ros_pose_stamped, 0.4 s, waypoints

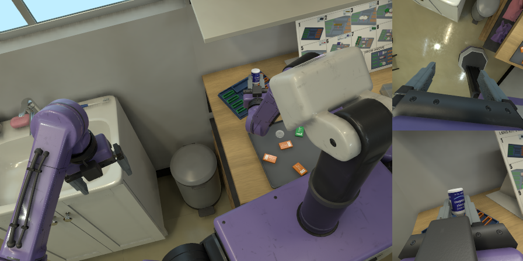R 656 -223 928, 89 -45 -3, -45 -89 0, 31. L 340 341 1205, 0 0 -100, 0 -100 0, 94. Base. Camera -71 197 1827, 56 -12 -82, -39 -91 -14
right_pose: {position: {x: 0.6557, y: -0.2230, z: 0.9277}, orientation: {x: 0.699, y: -0.166, z: 0.677, w: 0.161}}
right_gripper: {position: 0.0305}
left_pose: {position: {x: 0.3396, y: 0.3406, z: 1.2046}, orientation: {x: 1.000, y: 0.000, z: 0.000, w: 0.001}}
left_gripper: {position: 0.0940}
base: {forward: 0.0000, left: 0.0000, turn_left: 0.000}

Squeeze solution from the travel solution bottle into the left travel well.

right_pose: {position: {x: 0.6554, y: -0.2236, z: 0.9279}, orientation: {x: 0.699, y: -0.169, z: 0.677, w: 0.159}}
right_gripper: {position: 0.0010}
left_pose: {position: {x: 0.3405, y: 0.3409, z: 1.2048}, orientation: {x: 1.000, y: 0.004, z: -0.001, w: 0.000}}
